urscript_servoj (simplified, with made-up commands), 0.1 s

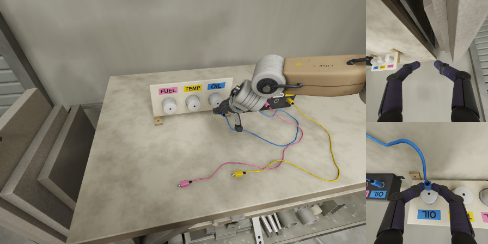R joints 102 32 -113 88 -51 -27 57, 607 -282 75, 68 -7 -73, 10 100 -1, 9, tips 0 -11 145, 0 15 146. L joints 109 82 -86 126 -62 -6 26, 456 362 209, 71 -27 -65, 35 94 -1, 29, tips 0 23 146, 0 -22 147. Torso joints 545. Base. Head -11 40. Camera 102 -16 489, 75 -15 -65, -20 -98 0
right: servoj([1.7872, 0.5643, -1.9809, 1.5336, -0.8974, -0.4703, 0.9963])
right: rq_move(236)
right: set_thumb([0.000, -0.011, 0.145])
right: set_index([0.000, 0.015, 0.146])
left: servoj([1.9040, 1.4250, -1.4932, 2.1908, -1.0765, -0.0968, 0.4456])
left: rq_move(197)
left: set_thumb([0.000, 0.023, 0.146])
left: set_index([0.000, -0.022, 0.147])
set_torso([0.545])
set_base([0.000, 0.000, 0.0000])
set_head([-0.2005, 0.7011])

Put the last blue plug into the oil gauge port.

right: servoj([1.7855, 0.5587, -1.9788, 1.5159, -0.8942, -0.4621, 0.9916])
right: rq_move(255)
right: set_thumb([0.000, 0.002, 0.139])
right: set_index([0.000, -0.010, 0.134])
left: servoj([1.9036, 1.4244, -1.4935, 2.1896, -1.0761, -0.0968, 0.4451])
left: rq_move(196)
left: set_index([0.000, -0.023, 0.146])
